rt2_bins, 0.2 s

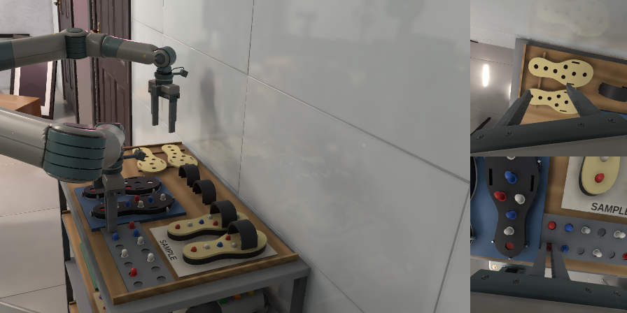R 432 -304 35, 0 0 -100, -1 -100 0, 12. L 746 180 135, 0 0 -100, 32 -95 0, 90. Base. Camera 173 -1457 726, 44 81 -38, 89 -45 7

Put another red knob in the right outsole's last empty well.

0 127 143 142 128 128 128 255 128 128 128 128 128 128 76 128 128 128
